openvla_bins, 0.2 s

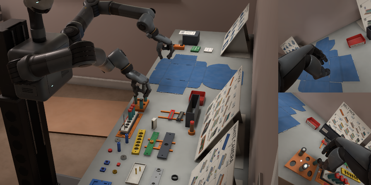R 9 5 1799, 3 88 47, 96 10 -26, 27, tips 17 25 124, 25 69 124, 6 68 125, -13 40 67. L 142 -200 1994, 4 88 47, -99 11 -12, 24, tips 17 -27 124, 25 -67 125, 6 -67 124, -13 -40 67. Base. Camera 1789, -3 -88 -47

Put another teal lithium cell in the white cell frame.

128 142 135 129 126 128 72 128 128 128 128 128 128 128 128 128 128 128 128 128 128 128 128 128 128 64 128 128 128 128 128 128 128 128 128 128 128 128 128 128 128
